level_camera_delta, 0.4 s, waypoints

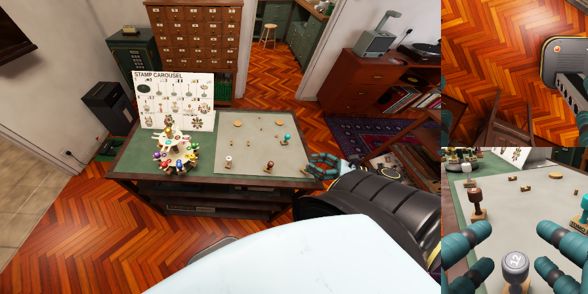R 390 536 323, -85 26 46, 47 0 88, 37, tips 19 -27 131, 19 26 131, -19 26 131, -19 -27 131. L -509 223 -54, 0 100 0, 90 0 43, 112, tips 19 66 131, 19 -66 131, -19 -66 131, -19 66 131. Base. Head -26 52. Camera 622, 0 79 61, 100 0 0

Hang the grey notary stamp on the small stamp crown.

R500500500500500501482t500510500i500490500m500492500r500509500 L500500500501500500500 B500500500
